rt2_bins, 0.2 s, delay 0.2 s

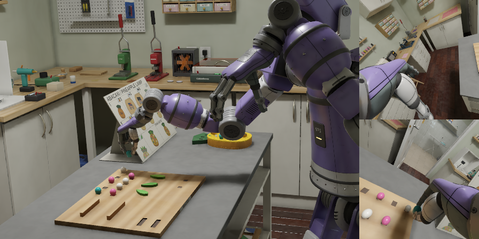R 460 -562 958, 0 0 -100, 65 -76 0, 7, tips 15 32 124, 15 62 125, 7 45 63, -10 43 56. L 427 234 1281, 0 0 -100, -100 0 0, 96, tips 15 12 123, 21 -106 124, 4 -106 125, -13 -107 122. Base. Camera 954 1235 1569, -35 -90 -26, -93 37 -4

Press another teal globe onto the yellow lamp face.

0 86 110 128 129 129 124 255 128 128 128 128 128 128 128 128 128 128 128 128 128 128 128 128 128 128 0 128 128 128 128 128 128 128 128 128 128 128 128 128 128 128
